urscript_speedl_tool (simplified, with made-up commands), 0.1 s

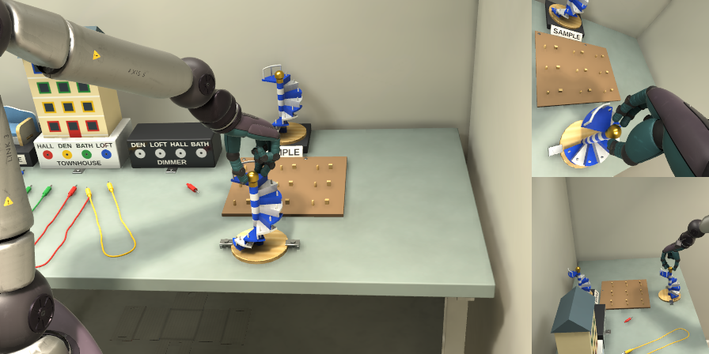R -73 588 1045, -1 100 -2, 74 1 67, 25, tips 15 27 124, 23 67 125, 7 67 125, -10 40 66, -21 39 60. Base. Camera 1549, -4 50 87, 100 8 0

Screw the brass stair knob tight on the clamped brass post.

speedl(in_tool([0.000, 0.000, 0.007, -0.01, -0.01, -1.08]), a=5)
rq_move(188)
set_thumb([0.000, 0.000, 0.000])
set_index([0.000, 0.000, 0.000])
set_middle([0.000, 0.000, 0.000])
set_ring([0.000, 0.000, 0.000])
set_little([0.000, 0.000, 0.000])
set_base([0.000, 0.000, 0.00])
